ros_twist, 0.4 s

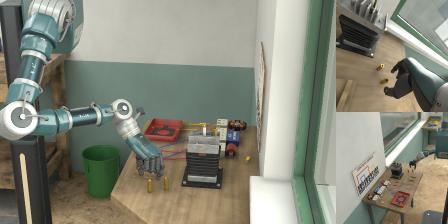R 365 -242 67, 0 0 -100, 89 -46 0, 30, tips 16 15 125, 15 78 126, 7 43 74, -10 40 66, -21 39 60. Base. Camera 475 -1678 829, -3 93 -36, 100 4 0

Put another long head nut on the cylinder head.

twist: {linear: {x: -0.003, y: 0.000, z: -0.018}, angular: {x: 0.00, y: 0.00, z: 0.11}}
gripper: {position: 0.028}
thumb: {thumb_x: 0.001, thumb_y: 0.006, thumb_z: -0.001}
index: {index_x: 0.000, index_y: -0.002, index_z: 0.000}
middle: {middle_x: 0.000, middle_y: 0.000, middle_z: 0.000}
ring: {ring_x: 0.000, ring_y: 0.000, ring_z: 0.000}
little: {little_x: 0.000, little_y: 0.000, little_z: 0.000}
cmd_vel: {linear: {x: 0.000, y: 0.000}, angular: {z: 0.000}}
